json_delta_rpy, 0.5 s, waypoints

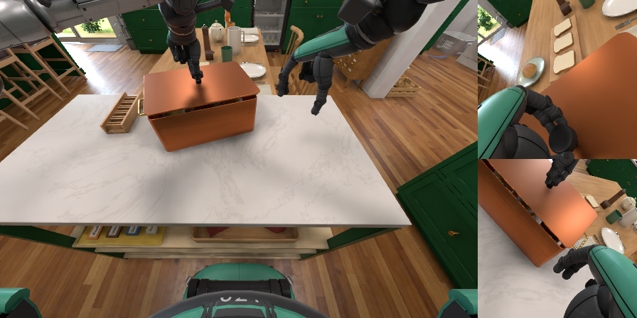R 470 -131 222, -1 -1 -100, 82 57 -1, 76, tips 15 1 124, 23 92 125, 6 92 125, -10 41 66, -22 39 59. L 659 133 191, 0 0 -100, -94 -34 0, 27, tips 15 -25 124, 24 -68 125, 7 -66 125, -10 -43 56, -22 -41 51. Base. Head 0 43. Camera 150 0 417, 61 0 -79, 0 -100 0

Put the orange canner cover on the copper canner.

{"right": {"position": {"x": -0.6, "y": 0.2, "z": 0.1}, "rotation": {"roll": -0.2, "pitch": -0.4, "yaw": 0.8}, "thumb": {"thumb_x": -0.1, "thumb_y": 0.2, "thumb_z": 0.0}, "index": {"index_x": 0.9, "index_y": 0.7, "index_z": 0.0}, "middle": {"middle_x": 0.0, "middle_y": 0.7, "middle_z": 0.0}, "ring": {"ring_x": -0.1, "ring_y": 0.0, "ring_z": -0.7}, "little": {"little_x": 0.5, "little_y": 0.5, "little_z": -0.2}}, "left": {"position": {"x": 1.8, "y": 2.0, "z": -17.0}, "rotation": {"roll": -0.1, "pitch": 0.3, "yaw": 0.2}, "grip": 0.13, "thumb": {"thumb_x": 3.3, "thumb_y": -33.9, "thumb_z": -13.0}, "index": {"index_x": -3.1, "index_y": 19.7, "index_z": -6.9}, "middle": {"middle_x": -0.8, "middle_y": 15.5, "middle_z": -7.2}, "ring": {"ring_x": -0.1, "ring_y": -0.2, "ring_z": -0.1}, "little": {"little_x": 0.3, "little_y": 0.0, "little_z": 0.0}}, "base": {"forward": 0.2, "left": 0.0, "turn_left": 0.0}}
